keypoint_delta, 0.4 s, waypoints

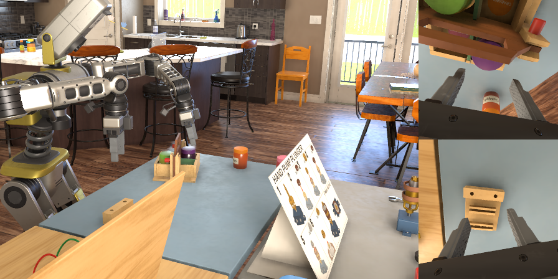R -259 432 1298, 1 100 0, 7 0 100, 58. L -48 507 1721, 25 97 -1, 5 0 100, 71. Base. Camera 629, 1 28 96, 100 -2 0

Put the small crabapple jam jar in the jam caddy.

R500500500 L638503526529484525557484502 B500500500
